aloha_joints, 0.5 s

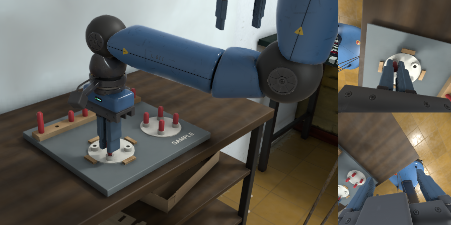R joints -34 34 81 0 -114 34, 526 84 239, 0 0 -100, 0 -100 0, 94. L joints 45 -1 97 0 -97 -105, 329 464 59, 0 -1 -100, 86 50 0, 11. Torso joints 832. Base. Camera -366 613 493, 83 -33 -45, -34 -94 5
[0.786, -0.013, 1.697, 0.003, -1.689, -1.830, 0.12, -0.591, 0.586, 1.410, 0.000, -1.994, 0.591, 1.00, 0.832, 0.000, 0.000, 0.000]

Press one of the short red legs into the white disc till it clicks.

[0.787, 0.000, 1.608, 0.003, -1.615, -1.831, 0.00, -0.593, 0.597, 1.388, -0.001, -1.986, 0.593, 1.00, 0.832, 0.000, 0.000, 0.000]
